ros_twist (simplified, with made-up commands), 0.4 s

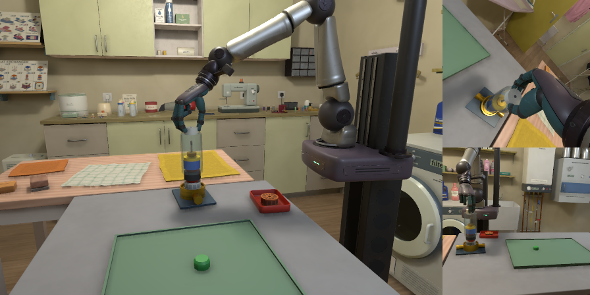R 560 70 1052, 0 1 -100, 92 38 0, 32, tips 14 21 124, 23 68 125, 7 68 125, -10 43 56, -22 42 51. Base. Camera 549 941 1187, -9 -97 -22, -100 10 0

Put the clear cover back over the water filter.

twist: {linear: {x: 0.000, y: -0.002, z: -0.014}, angular: {x: 0.00, y: 0.00, z: 0.00}}
gripper: {position: 0.017}
thumb: {thumb_x: 0.000, thumb_y: 0.000, thumb_z: 0.000}
index: {index_x: 0.000, index_y: 0.000, index_z: 0.000}
middle: {middle_x: 0.000, middle_y: 0.000, middle_z: 0.000}
ring: {ring_x: 0.000, ring_y: 0.000, ring_z: 0.000}
little: {little_x: 0.000, little_y: 0.000, little_z: 0.000}
cmd_vel: {linear: {x: 0.000, y: 0.000}, angular: {z: 0.000}}
